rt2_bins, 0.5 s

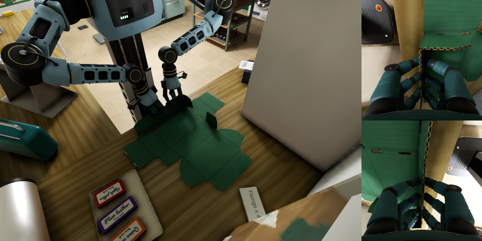R 366 -112 48, 22 19 -96, -97 -8 -24, 2, tips 19 -10 128, 19 8 128, -19 8 128, -19 -10 128. L 361 -15 46, 26 -16 -95, 97 4 26, 0, tips 19 7 128, 19 -5 128, -19 -6 128, -19 7 128. Base. Camera 902 -349 656, -54 36 -76, 62 78 -6

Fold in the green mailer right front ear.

0 108 109 156 120 134 125 172 128 115 131 128 143 131 128 143 131 128 115 131 128 128 127 128 128 128 255 128 128 128 128 128 128 128 128 128 128 128 128 128 128 128
